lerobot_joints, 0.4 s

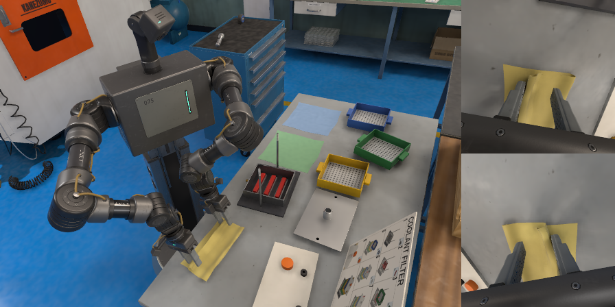R joints 87 25 -124 113 -44 -34 -128, 491 -146 30, 34 17 -93, -83 -40 -38, 40. L joints 88 -15 -127 108 -75 -23 152, 403 33 30, 33 17 -93, 84 40 37, 39. Torso joints 794. Base. Camera 1153 -276 1041, -69 34 -64, 51 86 -9
{"right_j1.pos": 86.7, "right_j2.pos": 25.2, "right_j3.pos": -123.5, "right_j4.pos": 112.9, "right_j5.pos": -44.1, "right_j6.pos": -33.8, "right_j7.pos": -127.9, "right_grip.pos": 36, "left_j1.pos": 88.2, "left_j2.pos": -15.4, "left_j3.pos": -126.8, "left_j4.pos": 108.0, "left_j5.pos": -75.2, "left_j6.pos": -23.4, "left_j7.pos": 152.2, "left_grip.pos": 36, "t1.pos": 793.9, "forward.pos": 0.0, "left.pos": 0.0, "turn_left.pos": 0.0}

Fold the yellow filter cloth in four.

{"right_j1.pos": 86.9, "right_j2.pos": 25.3, "right_j3.pos": -123.4, "right_j4.pos": 113.1, "right_j5.pos": -44.4, "right_j6.pos": -33.7, "right_j7.pos": -127.6, "right_grip.pos": 36, "left_j1.pos": 88.5, "left_j2.pos": -15.1, "left_j3.pos": -126.5, "left_j4.pos": 108.4, "left_j5.pos": -75.1, "left_j6.pos": -23.2, "left_j7.pos": 152.1, "left_grip.pos": 36, "t1.pos": 793.9, "forward.pos": 0.0, "left.pos": 0.0, "turn_left.pos": 0.0}
